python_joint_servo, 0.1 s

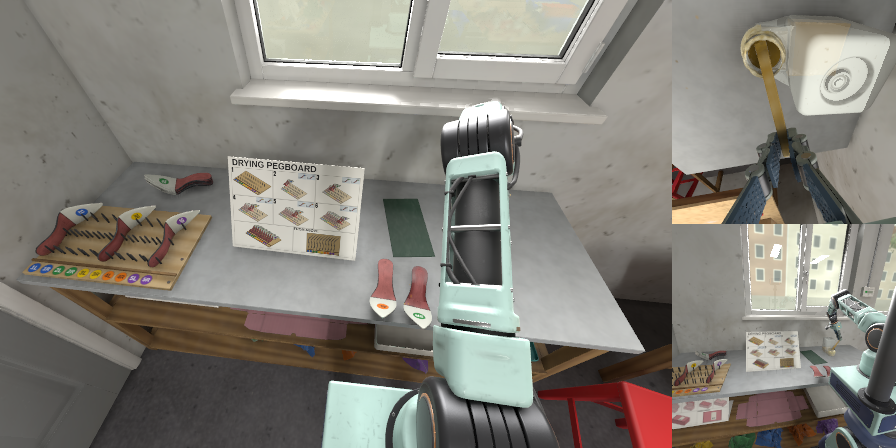R joints 2 65 -30 56 -2 52 71, 684 -313 174, 6 -50 -87, 99 12 0, 13. Torso joints 409. Base. Head 6 49. Camera -2 143 762, 66 7 -75, 10 -99 0
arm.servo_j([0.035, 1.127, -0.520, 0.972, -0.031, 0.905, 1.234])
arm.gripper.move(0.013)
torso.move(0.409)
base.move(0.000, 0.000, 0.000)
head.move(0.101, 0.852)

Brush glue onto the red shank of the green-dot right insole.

arm.servo_j([0.034, 1.124, -0.519, 0.974, -0.031, 0.904, 1.231])
arm.gripper.move(0.032)
head.move(0.098, 0.850)
